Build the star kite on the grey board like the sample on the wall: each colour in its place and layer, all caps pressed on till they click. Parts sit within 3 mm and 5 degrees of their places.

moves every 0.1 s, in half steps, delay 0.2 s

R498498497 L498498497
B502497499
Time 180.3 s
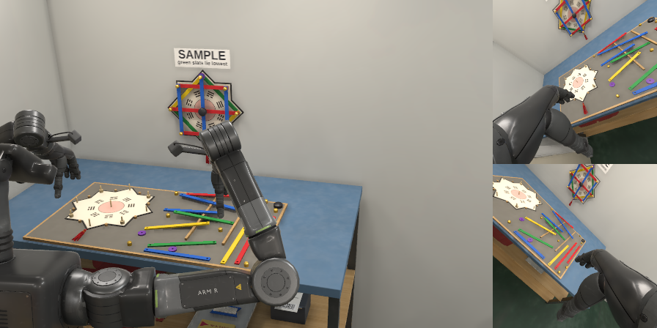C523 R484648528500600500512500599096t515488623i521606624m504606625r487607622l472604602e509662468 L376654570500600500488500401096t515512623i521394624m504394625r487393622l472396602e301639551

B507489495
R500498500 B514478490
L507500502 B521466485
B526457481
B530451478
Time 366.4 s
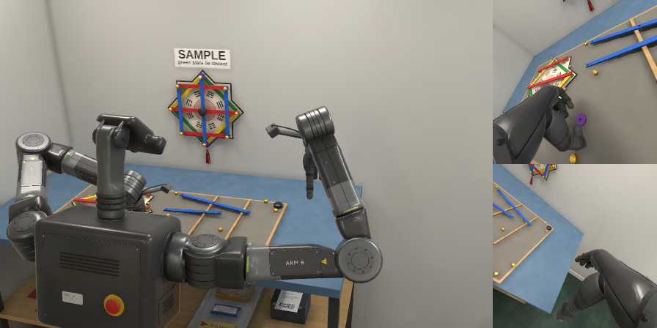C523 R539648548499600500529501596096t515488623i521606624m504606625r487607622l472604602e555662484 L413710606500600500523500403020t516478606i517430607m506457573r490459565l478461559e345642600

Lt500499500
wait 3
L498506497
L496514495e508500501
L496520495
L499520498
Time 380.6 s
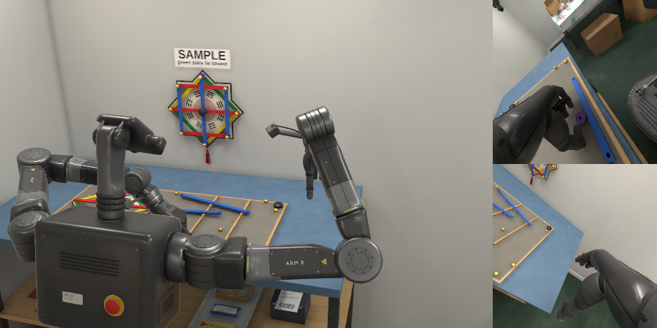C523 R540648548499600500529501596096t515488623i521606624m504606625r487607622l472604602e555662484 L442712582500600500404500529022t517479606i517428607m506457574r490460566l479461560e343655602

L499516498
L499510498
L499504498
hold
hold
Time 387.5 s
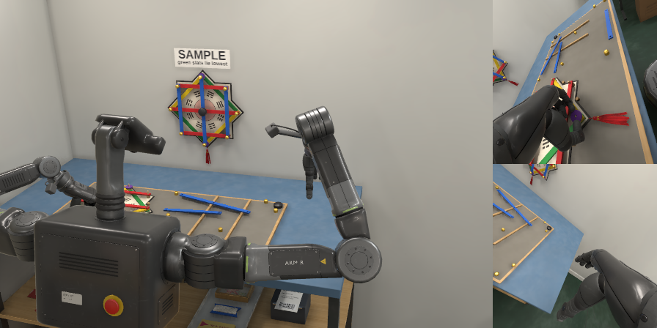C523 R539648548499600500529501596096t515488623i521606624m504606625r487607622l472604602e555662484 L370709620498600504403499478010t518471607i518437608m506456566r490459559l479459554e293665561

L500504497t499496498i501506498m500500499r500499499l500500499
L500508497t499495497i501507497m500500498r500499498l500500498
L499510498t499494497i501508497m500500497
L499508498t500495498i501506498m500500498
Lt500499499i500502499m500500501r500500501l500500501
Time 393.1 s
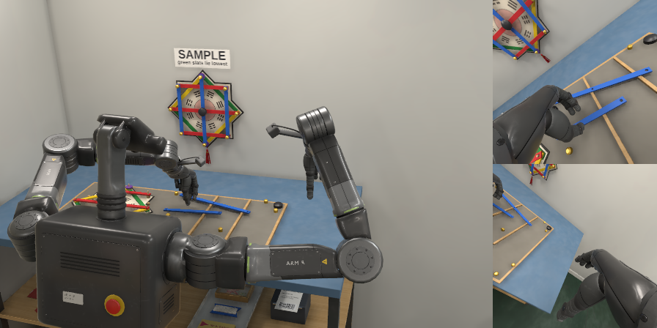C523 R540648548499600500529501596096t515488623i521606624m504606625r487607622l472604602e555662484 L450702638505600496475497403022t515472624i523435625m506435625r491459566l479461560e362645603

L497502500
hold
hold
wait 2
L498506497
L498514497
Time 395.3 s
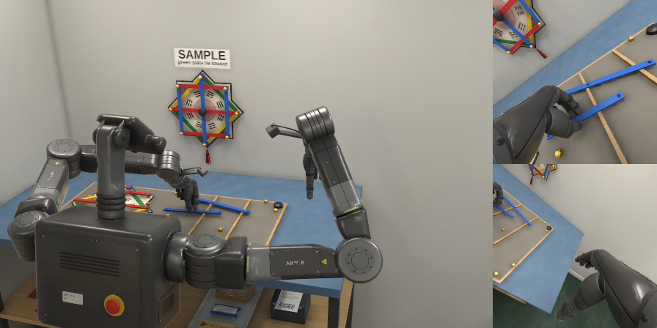C523 R540648548499600500529501596096t515488623i521606624m504606625r487607622l472604602e555662484 L450710638505600497476498403009t515466625i524442626m506442626r491459566l479461560e363649605

Lr500500497
Ll500500497
L499500498r499500497
L499498498r499500497l500500498
Ll500499498
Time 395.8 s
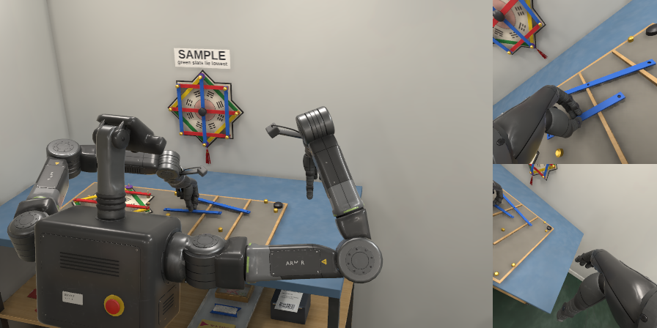C523 R540648548499600500529501596096t515488623i521606624m504606625r487607622l472604602e555662484 L450709638505600497476498403001t516460623i523445624m506443625r491460563l479461557e363649605

L499494498r500499498
L499484498t500496499i500501500m500502499r500499498l500499498
L497472500t500495499m500503499r500499498l500499498
L497468500t500495498i500502499r500499498l500499498
L497472500r500499498l500499498
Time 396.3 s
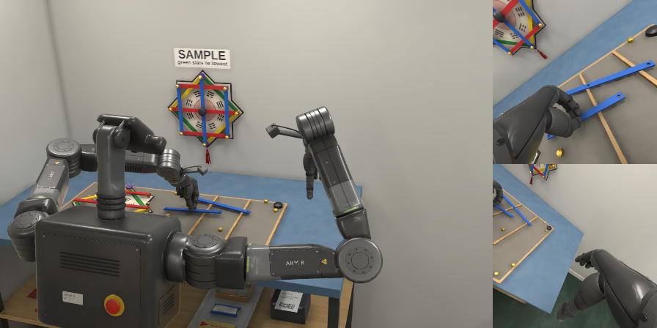C523 R540648548499600500529501596096t515488623i521606624m504606625r487607622l472604602e555662484 L451708638505600496476498403000t516459623i523446624m506444625r490459559l478459554e363649604

L497482500i500501500r500499498
Lm499504498r500499498
Ll500500499
hold
hold
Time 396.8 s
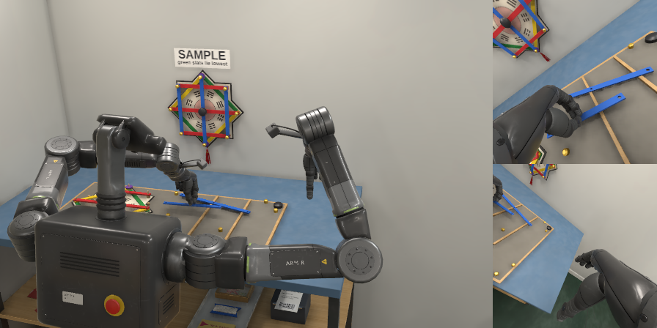C523 R540648548499600500529501596096t515488623i521606624m504606625r487607622l472604602e555662484 L450703638505600496476498403000t515459623i523446624m506443625r490457556l478458552e363647604

L498484497
L496470498500502500500e499482496
L493464500500506500500e491480494
Re501498494 L486470501500510500500
L478482501502518499500
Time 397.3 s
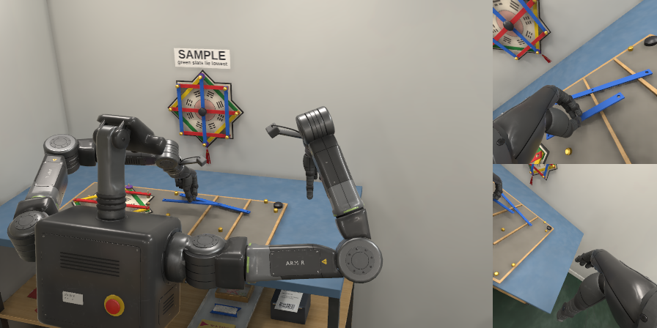C523 R540648547499600500529501596096t515488623i521606624m504606625r487607622l472604602e555663485 L450699638505600496474498403000t515459623i523446624m506443625r490457556l478458551e362644603

L472490503502526499500
L464500504502532499500
L459498508502536499500
L458498506502538499500
L456498505502538499500
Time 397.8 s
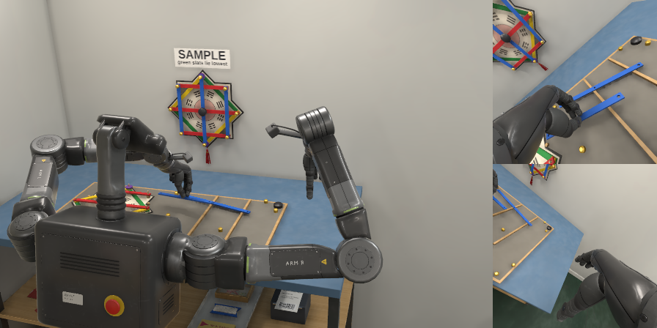C523 R540648548499600500529501596096t515488623i521606624m504606625r487607622l472604602e555662484 L444697639505600497456499410000t515459623i523446624m506443625r490457556l478458551e354645603

L456498505502538499500
L456498505502538499500
L458498506500538500500e456516488
L458498506500540500500e462516488
L458498506502540499500e468520491
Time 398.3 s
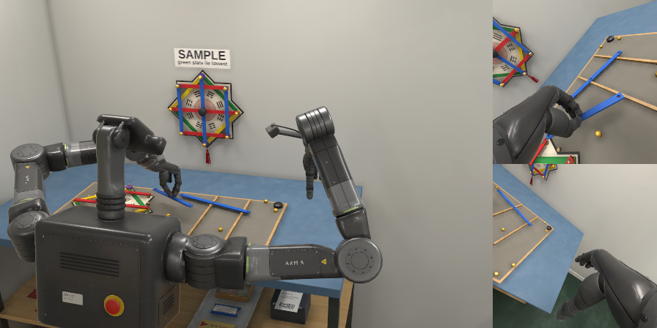C523 R540648548499600500529501596096t515488623i521606624m504606625r487607622l472604602e555662484 L432697641504600496427500432000t515459623i523446624m506443625r490457556l478458551e338651600

L456498505502540499500e472526493
L455498506502538499500e474522492
L455500506502538499500
L458498506502538499500
L458498506500540500500
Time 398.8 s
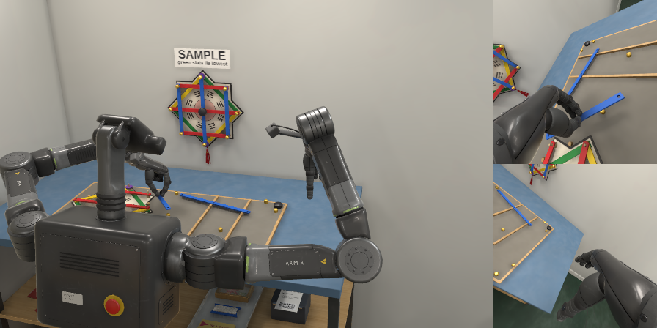C523 R540648548499600500529501596096t515488623i521606624m504606625r487607622l472604602e555662484 L423697642503600496409502458000t515459623i523446624m506443625r490457556l478458551e331655598

L458498506500540500500
L456500505502540499500
L456498505500538497500
L456498505500538497500
L460498507500536497500e508504504
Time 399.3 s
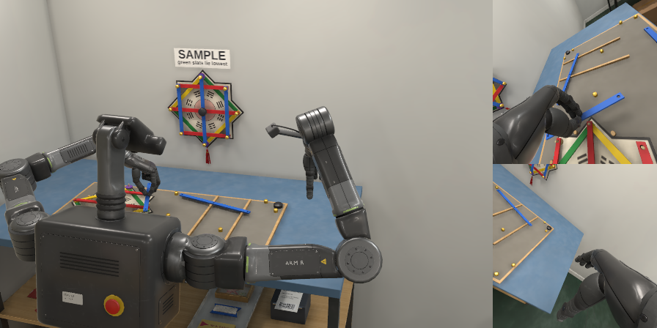C523 R540648548499600500529501596096t515488623i521606624m504606625r487607622l472604602e555662484 L411697644503600496400503494000t515459623i523447624m506443625r490457556l478458551e328661597

L464498504500534500500
L471504504500526500500
L480512503500520500500
L488518501
L494518499501504502500
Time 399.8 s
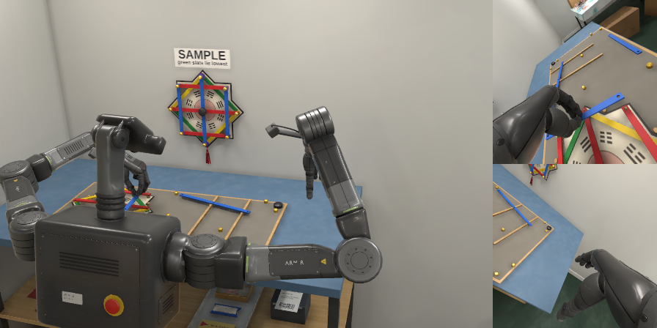C523 R539648548499600500529501596096t515488623i521606624m504606625r487607622l472604602e555662483 L404698645504600495402504518000t515459623i523447624m506443625r490457556l478458551e330662598

L496512498
L496506498
hold
hold
hold
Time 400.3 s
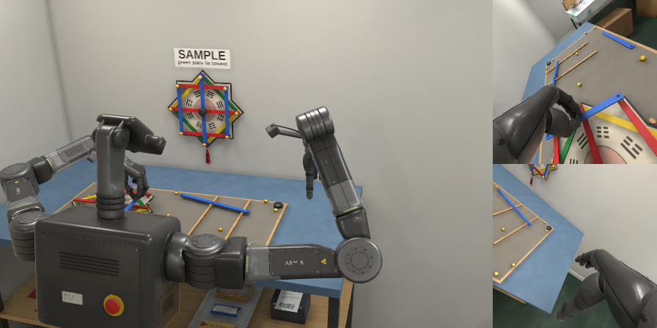C523 R539648548499600500529501596096t515488623i521606624m504606625r487607622l472604602e555662483 L403701646503600496402504522000t515459623i523447624m506443625r490457556l478458551e330664598

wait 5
L499498498499502498500
L497498500499502496500
L497500500498502494500
L494500499498502494500
L496498498498504494500
L497498500
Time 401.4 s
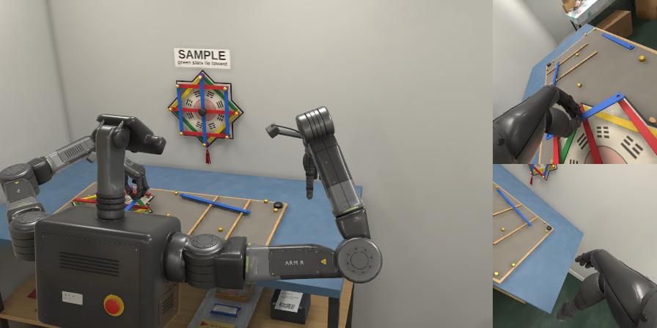C523 R539648548499600500529501596096t515488623i521606624m504606625r487607622l472604602e555662483 L403702646505600494403506523000t515459623i523447624m506443625r490457556l478458551e330665598

L497502500499502498500
L499508498
L499510498
L499510498
L497512500
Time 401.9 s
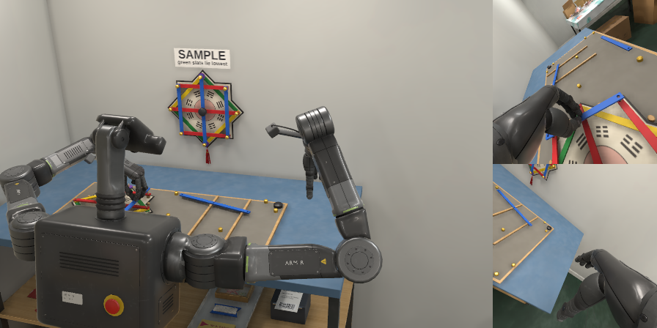C523 R539648548499600500529501596096t515488623i521606624m504606625r487607622l472604602e555662483 L402703646507599493403509525000t515459623i523447624m506443625r490457556l478458551e330667598

L497512500
L499508498
hold
hold
hold
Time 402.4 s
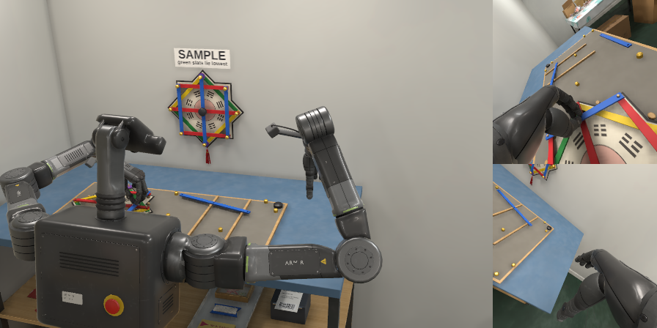C523 R539648548499600500529501596096t515488623i521606624m504606625r487607622l472604602e555662483 L402706646507600493403509525000t515459623i523447624m506443625r490457556l478458551e330668598

Lt501497499i500499500m500503498
Lt500502500i500495500m500499499r500501502l500500502
Lt500509501i501491501m500494500r500502507l501502504
Lt500511502i501491501m500493501r500502509l501502507
Ll501502506
Lr500500504
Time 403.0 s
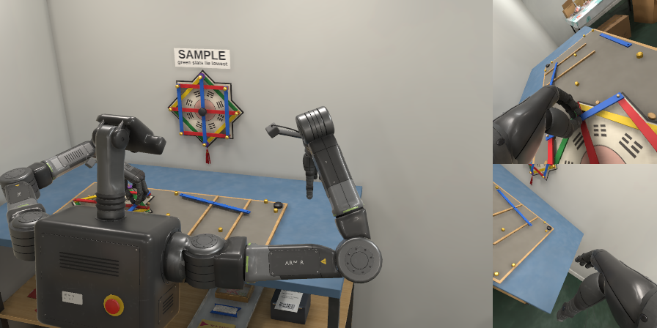C523 R539648548499600500529501596096t515488623i521606624m504606625r487607622l472604602e555662483 L402706646507600493403509525004t515461623i523442624m506442624r490459559l478459553e330668598

L499490498
L499476498l500500501
L501466494500496500500t500502500i500498500m500498500
L507466485500492500500e488482494
L513476473500484500500i500498500e476484488
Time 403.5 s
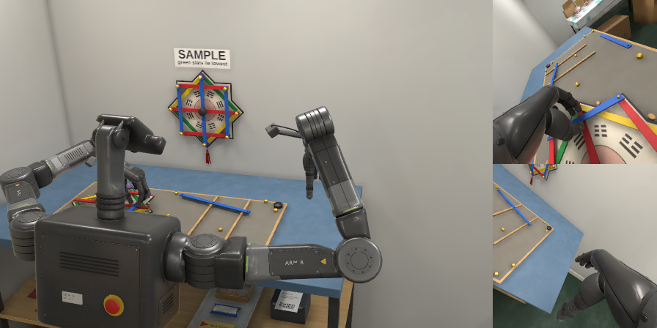C523 R539648548499600500529501596096t515488623i521606624m504606625r487607622l472604602e555662483 L402703646507599493403509524019t515470624i524437625m506436625r490459566l478461559e330666598

L519488461501476502500
L525494449501470502500
L531498440501464502500
L534498438501462502500
L535498437501462502500
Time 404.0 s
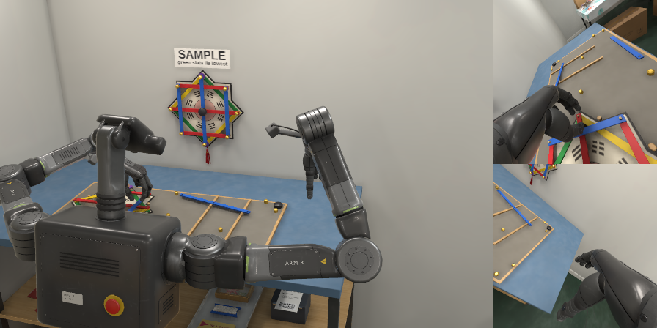C523 R539648548499600500529501596096t515488623i521606624m504606625r487607622l472604602e555662484 L406699639507600495401507509022t515472624i524434625m506435625r490459566l478461559e324664594

L535498437501460502500
L535498437501460502500e490474490
L535496437501460502500
L535496437498460501500
L535498437498460501500
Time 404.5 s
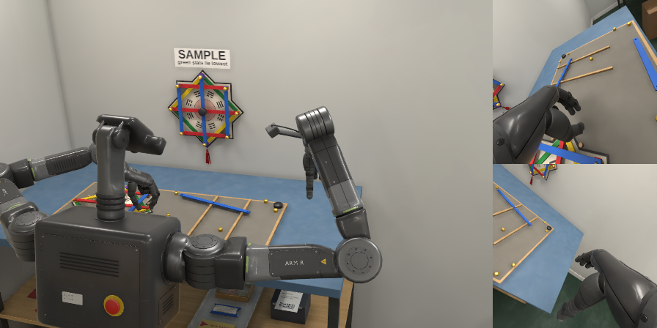C523 R539648548499600500529501596096t515488623i521606624m504606625r487607622l472604602e555662484 L416700623506600499403505475022t515472624i524434625m506434625r490459566l478461559e317660590

L535500437500460503500
L535498437500462503500
L535498437500460503500
L535498437497460502500e567464530
L535498437497460502500
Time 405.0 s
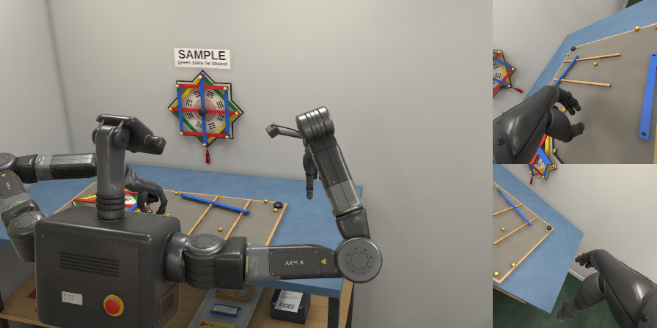C523 R540648548499600500529501596096t515488623i521606624m504606625r487607622l472604602e555662484 L426699606504600501419503442022t515472624i524434625m506434625r490459566l478461559e326652594

L535498440498460504500
L535496440500460503500
L535496437498460501500
L534498435498460501500
L532500439497462502500
